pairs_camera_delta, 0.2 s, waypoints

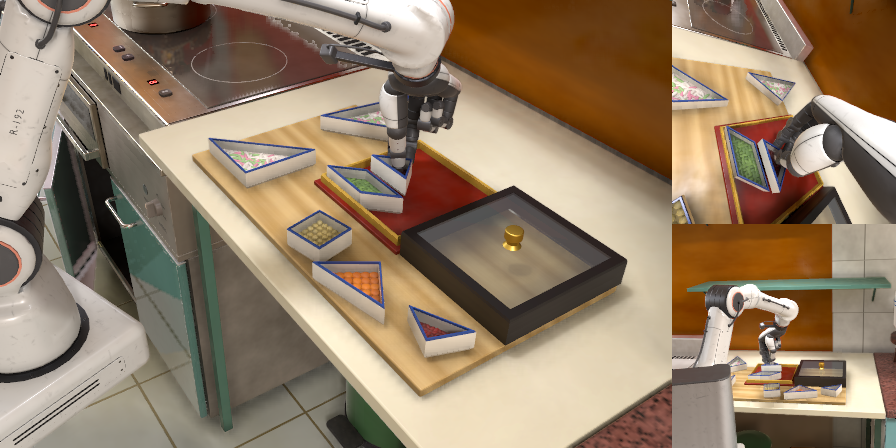R 101 -107 1193, -3 83 56, 23 -54 81, 0, tips 21 56 176, 33 75 178, 9 76 177, -14 61 79, -31 60 72. Base. Camera 709, 1 -81 -59

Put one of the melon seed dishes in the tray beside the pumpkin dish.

position x=-1 y=+9 z=+6 thumb thumb_x=+2 thumb_y=+20 thumb_z=-7 index index_x=-2 index_y=-11 index_z=-4 middle middle_x=-1 middle_y=-9 middle_z=-4 ring ring_x=+0 ring_y=+0 ring_z=+0 little little_x=+1 little_y=+0 little_z=+0 | base forward=+0 left=+0 turn_left=+0.0
